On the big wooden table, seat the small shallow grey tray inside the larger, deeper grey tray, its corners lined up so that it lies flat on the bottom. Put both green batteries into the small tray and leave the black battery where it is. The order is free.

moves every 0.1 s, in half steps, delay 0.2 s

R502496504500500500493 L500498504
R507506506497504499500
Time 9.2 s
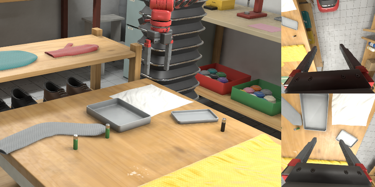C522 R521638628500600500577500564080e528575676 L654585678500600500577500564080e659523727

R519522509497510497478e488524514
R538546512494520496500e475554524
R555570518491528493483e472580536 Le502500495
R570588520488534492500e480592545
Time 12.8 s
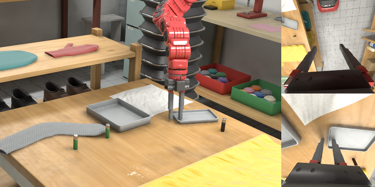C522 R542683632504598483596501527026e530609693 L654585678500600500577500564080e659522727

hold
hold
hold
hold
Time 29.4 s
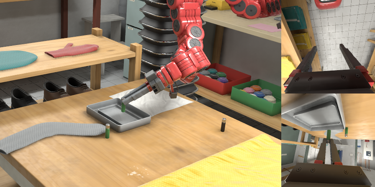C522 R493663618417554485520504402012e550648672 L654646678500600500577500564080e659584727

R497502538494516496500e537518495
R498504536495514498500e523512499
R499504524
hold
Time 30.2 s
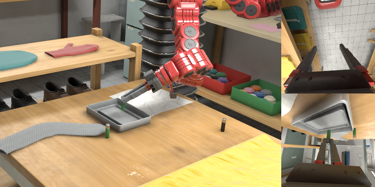C522 R493665626417556493508499400012e557653671 L654646678500600500577500564080e659584727

R500532504502500499500e511520506
R498544505e517526508
R499542503e518524507
R501528502e516516506
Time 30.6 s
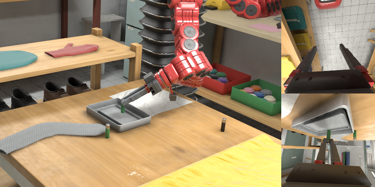C522 R493669626417556493508500400012e557655672 L654646678500600500577500564080e659584727

R501514502498500501518e512508503
hold
hold
hold
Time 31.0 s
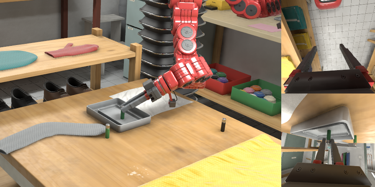C522 R493674626417556493508500400023e560658673 L654646678500600500577500564080e659584727

hold
hold
hold
hold
R499496503
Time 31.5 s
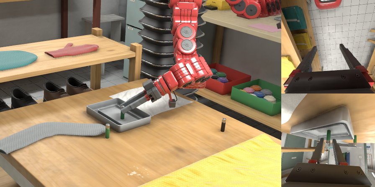C522 R493674626417556493508500400030e560658673 L654646678500600500577500564080e659584727

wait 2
R499476503
R500456500501498497500e511472485
R496440486501494491500e510448472
R489440470502488484503e495434463
R475456437503482477500e464420450
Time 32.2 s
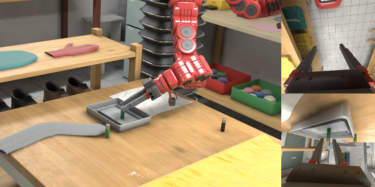C522 R493671626417556493509500400030e560657672 L654646678500600500577500564080e659584727

R464476405504478474504
R456492382505476472500
R456500375505476472500
R458508385505476472500
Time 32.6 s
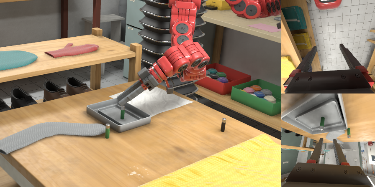C522 R489664617425565488517501401034e556644664 L654646679500600500577500564080e659584727

R466516404505476472500
R478520438504480474500
R489522470502486480503
R498514490
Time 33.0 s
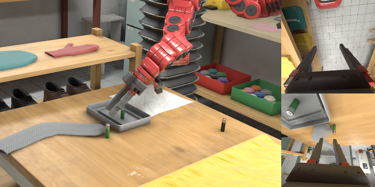C522 R483664598437575483528502404034e537626654 L654646678500600500577500564080e659584727

hold
R501500502499498498500
hold
hold
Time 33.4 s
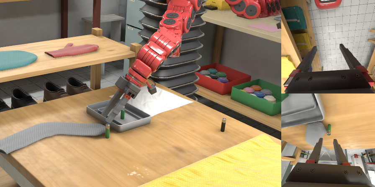C522 R481668592446582480535500406037e530621653 L654646678500600500577500564080e659584727

hold
hold
R503516503
R505536502
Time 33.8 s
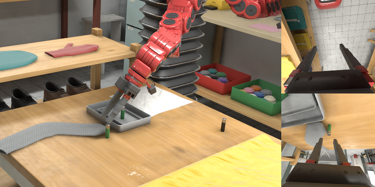C522 R481668592446582480536500407037e530621653 L654646678500600500577500564080e659584727

R506552504
R503552503
R502538504
R501520502
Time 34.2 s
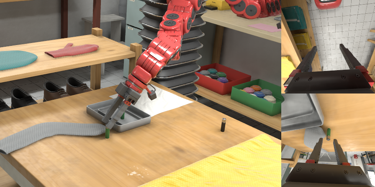C522 R481674592446582480536500407037e531624653 L654646678500600500577500564080e659584727

R501506502
hold
hold
R500496504498500501463
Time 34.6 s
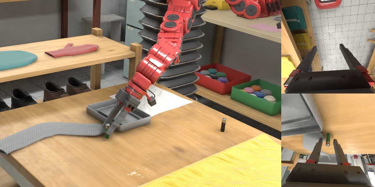C522 R481679592446582480536500407037e531628654 L654646678500600500577500564080e659584727

hold
hold
hold
R501496502
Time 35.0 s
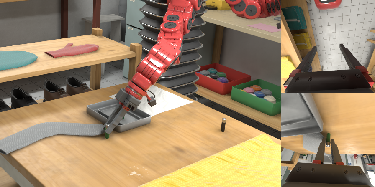C522 R481679592446582479536500407013e531629654 L654646678500600500577500564080e659584727

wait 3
R501476502
R501456506
R500428522500502500500
R501418543500506500500
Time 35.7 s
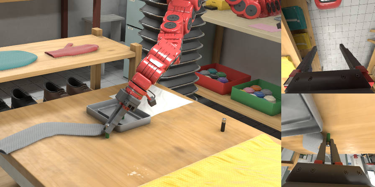C522 R481678592446582479536500407012e531628654 L654646678500600500577500564080e659584727

R503428575502508499500e521500524
R504450601502508499500e533524536
R504478622502508499500e545544544
R503492631502508499500e554546546
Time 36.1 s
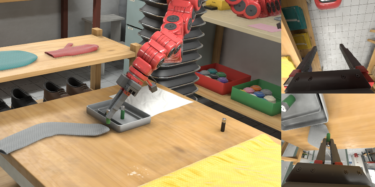C522 R481667596446581479535499406012e533626656 L654646678500600500577500564080e659584727

R504506627504510500500e559540547
R504516613e557528543
R501522584504508500500e545518535
R500526556504506498500e531514526
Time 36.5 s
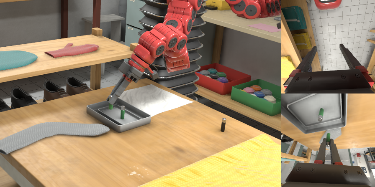C522 R482663618446582481531498405012e542634665 L654646679500600500577500564080e659584727

R499518529e516506513
hold
hold
hold
